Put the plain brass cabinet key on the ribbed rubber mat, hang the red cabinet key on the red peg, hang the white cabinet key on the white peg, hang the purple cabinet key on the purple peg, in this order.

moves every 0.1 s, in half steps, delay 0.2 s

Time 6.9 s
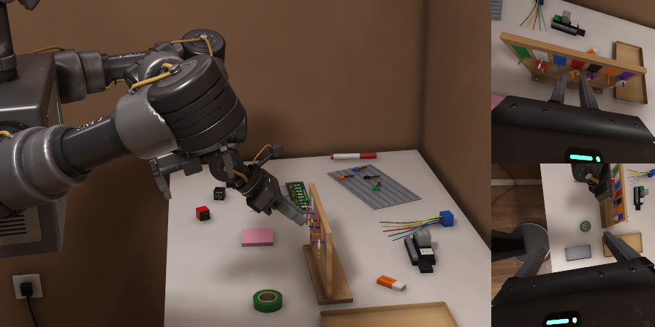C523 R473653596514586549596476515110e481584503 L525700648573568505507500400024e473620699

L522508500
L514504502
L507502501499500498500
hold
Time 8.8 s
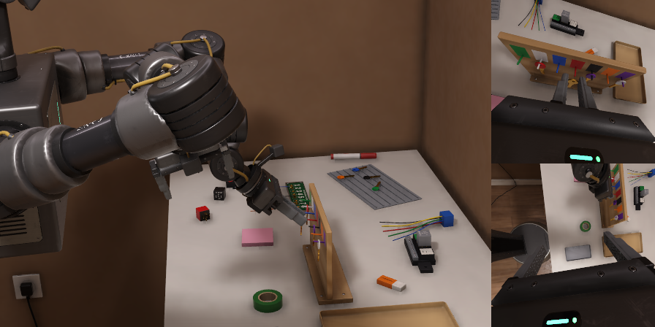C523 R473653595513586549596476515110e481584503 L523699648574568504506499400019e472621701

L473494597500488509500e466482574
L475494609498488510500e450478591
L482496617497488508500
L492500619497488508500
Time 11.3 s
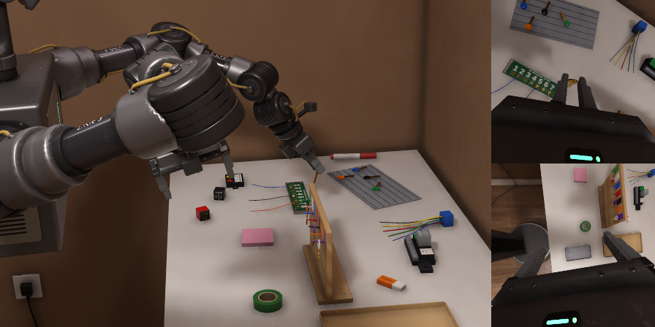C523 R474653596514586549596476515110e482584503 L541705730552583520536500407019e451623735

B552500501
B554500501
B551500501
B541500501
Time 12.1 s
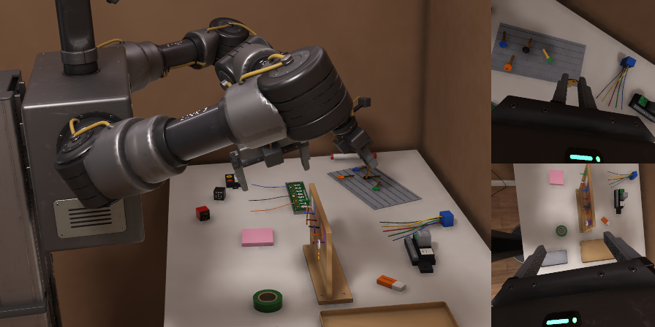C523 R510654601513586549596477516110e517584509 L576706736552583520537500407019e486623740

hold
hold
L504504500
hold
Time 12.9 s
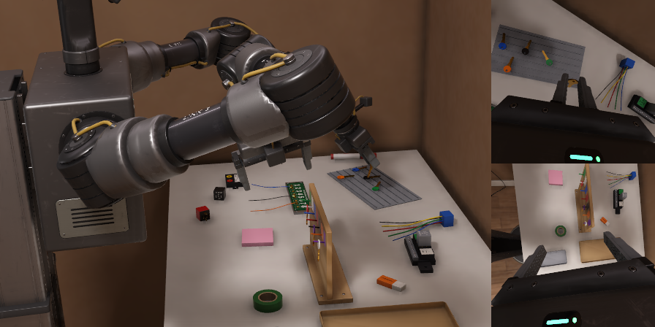C523 R509653601513586549596476516110e517584509 L576705736552583520537500407019e486623741

L504510500
L507520501
L511536503
L516548505
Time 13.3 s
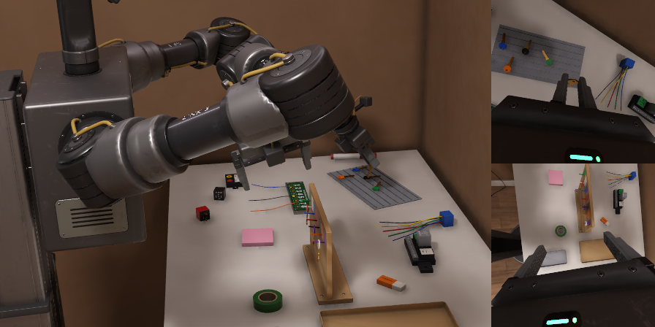C523 R509653601513586549596476516110e517584509 L576705736552583520537500407019e486623740

L521558505
L521560505
L515554503
L512544505
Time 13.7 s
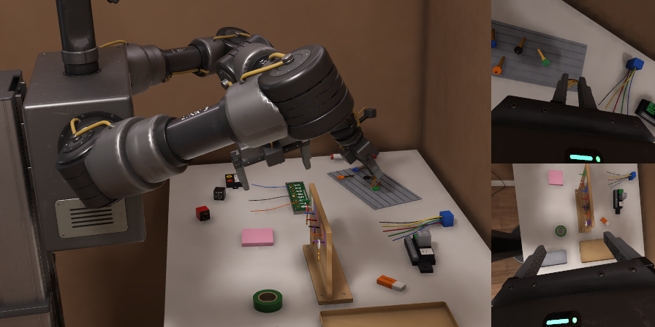C523 R509653601513586549596476516110e517584509 L579715736552583520537500407019e489630736

L517530507
L524520508
L524516508
L522520509
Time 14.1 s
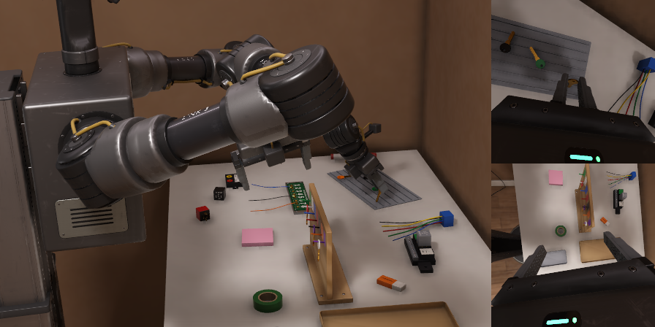C523 R509653601513586549596476516110e517584509 L583725738552583520537500407019e493637731

L520522508
L515522508
L511518503
L505514502
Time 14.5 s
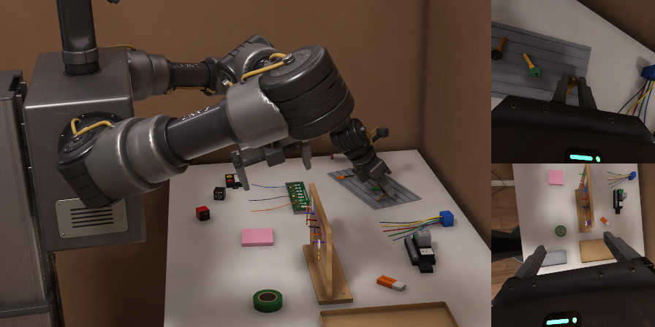C523 R509653601513586549596476516110e517584509 L588729739552583520537500407020e496642724

L503508501
L501502502500502500500
hold
L500498500
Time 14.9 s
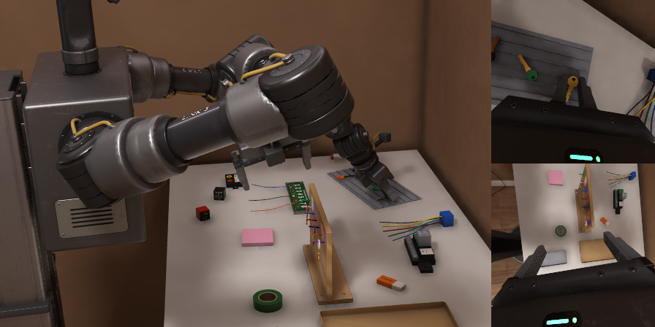C523 R509653601513586549596476516110e517584509 L589732740552583520537500407019e498645720

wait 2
L500500500500500500510
L500500500500500500504
L497498499
L495490498
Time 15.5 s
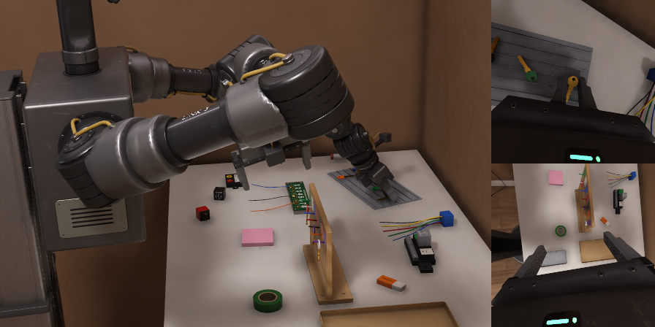C523 R509653601513586549596476516110e517584509 L589732740552583520536500407019e498645720

L492478497
L486460494
L478442491
L473420491
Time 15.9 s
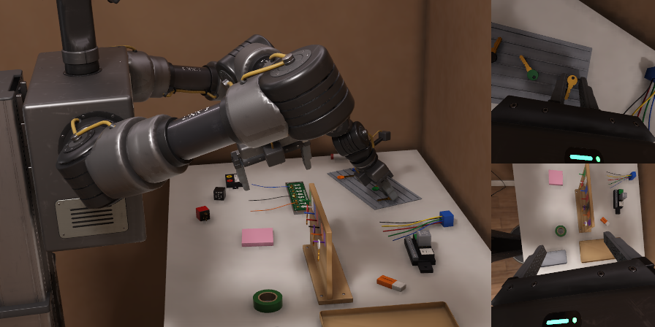C523 R509653601513586549596476516110e517584509 L589730740552583520536500407023e497643723

L469408489
L469402489e473426543
L469406489
L475420490
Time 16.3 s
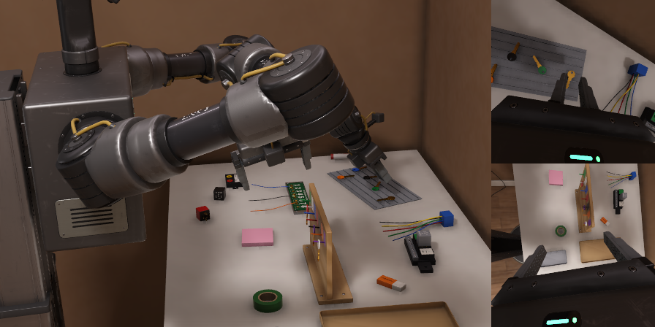C523 R509653601513586549596476516110e517584509 L583715738553583520536500407023e491631734

L480436492
L487456496
L491474496
L496488497
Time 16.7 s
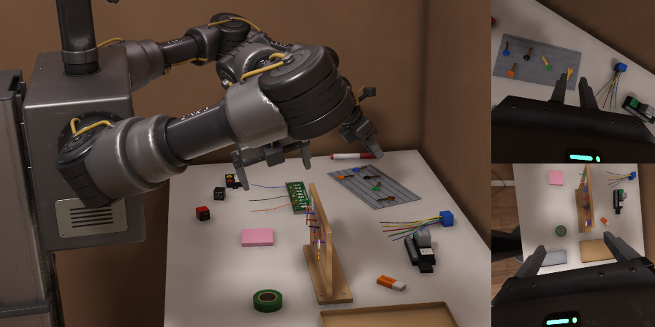C523 R509653601513586549596476516110e517584509 L578698736553583520536500407023e486619740

hold
L500500500
hold
hold
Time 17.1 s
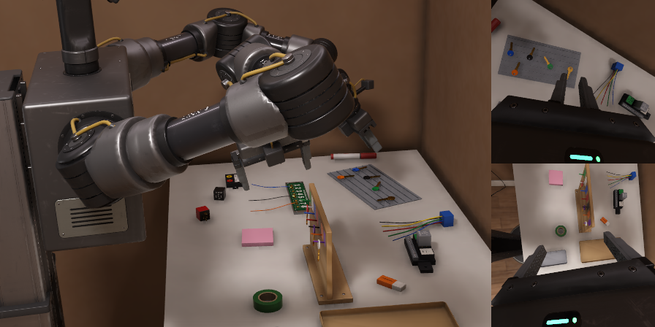C523 R509653601513586549596476516110e517584509 L577694735552583520536500407023e485617741

B497500497
B488500490
B476500479
Re494490501 B464501468
L493490495 B453502458
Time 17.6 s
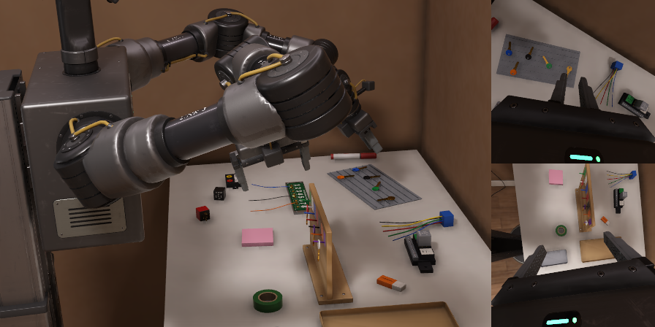C523 R509653601513586549596476515110e514584508 L577695734552583519535500406023e485617740

Re490484498 L495492494 B445502452
R495498496 B439503449
L498500501 B436503445
B437503446
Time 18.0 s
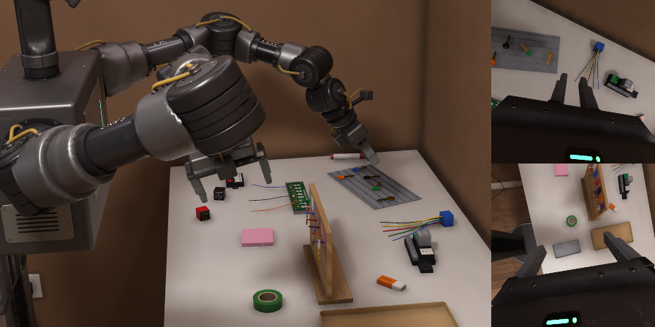C523 R490653589518586548597476505110e482582494 L573695714554583514525500403023e481617728

B439503448
B445503453
B451502459
B462501469
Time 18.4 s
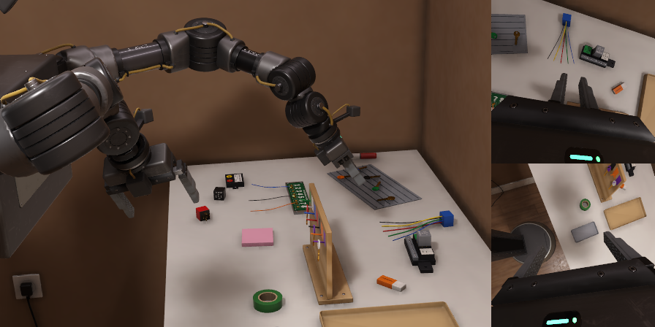C523 R455653572527586544596476487110e435581482 L559694681556583504507500400023e473617713

R505500504 L503504505 B474501479
Re507508501 B486501488
Re512520498 L506506504
L505504502
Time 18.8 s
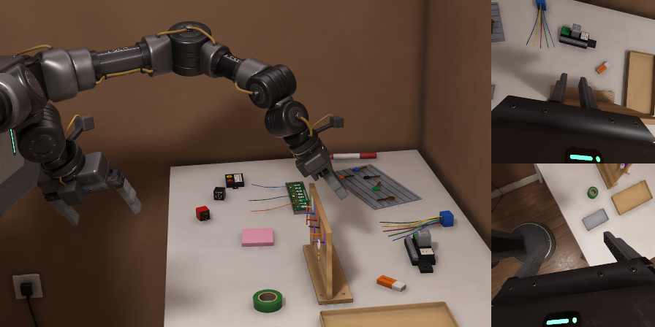C523 R433653567532586541594476478110e405581479 L548694664556583498497500400023e466617705

R504504500
hold
hold
hold
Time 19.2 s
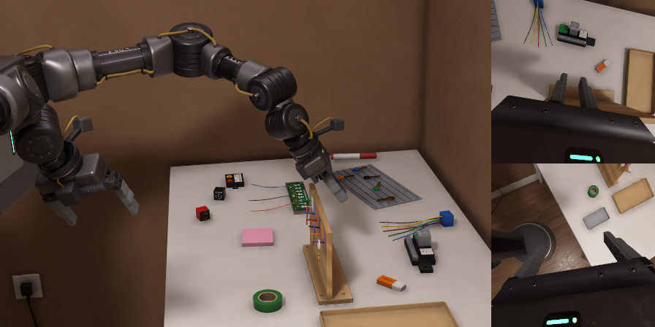C523 R434653567531586540594476477110e405584479 L548695664556583498497500400023e466617705

hold
hold
hold
hold
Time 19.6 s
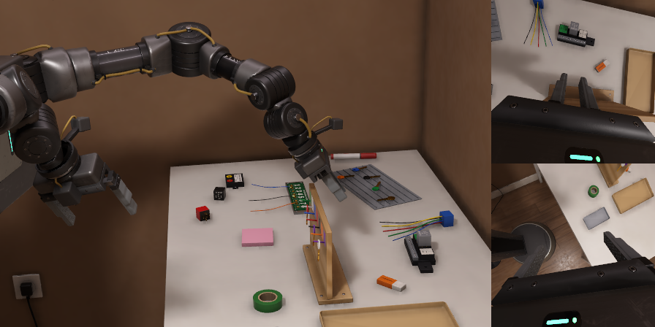C523 R433653567532586540594476477110e405584479 L548694664556583498497500400023e466617705

L496486500500500500505 B500500500
L493474499500498500500
L484458499
L468446499500498500500
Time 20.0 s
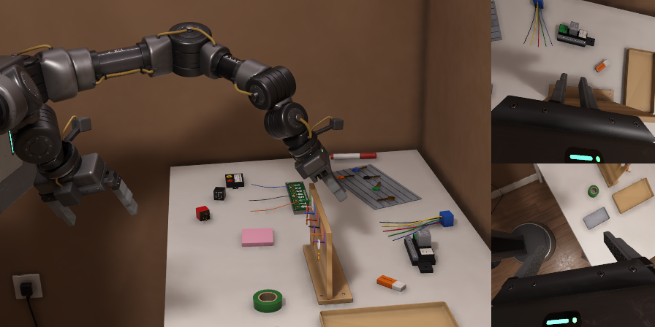C523 R433653567531586540594476477110e405584479 L548694664556583498497500400023e466617705

L438442498500496500500
L411452498500494500500
L392486500500494500500
L388522501500492500500e482496532
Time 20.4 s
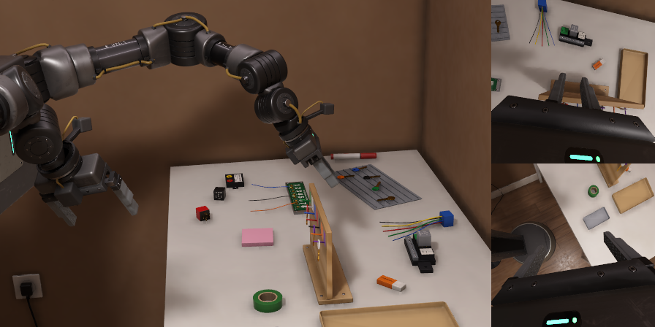C523 R433653567531586540594476477110e405584479 L541684663556583499499500400028e463611710

L415560501e493518517
L452586502501494502500
L484588504
L506570504500496500500
